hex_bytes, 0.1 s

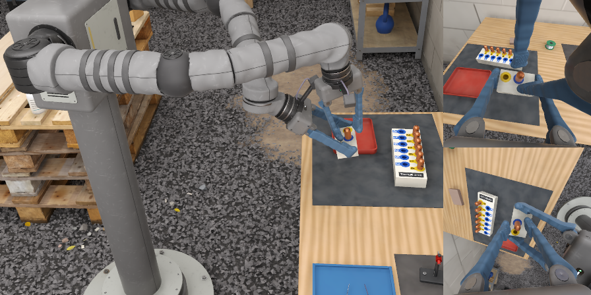R 236 748 1066, 20 98 8, -94 22 -25, 34. L 239 780 1076, 83 55 -3, -11 11 -99, 79. Camera 925, -6 59 81, 100 9 0

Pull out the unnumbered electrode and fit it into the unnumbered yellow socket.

802800807800800800BA980080080080080080070C
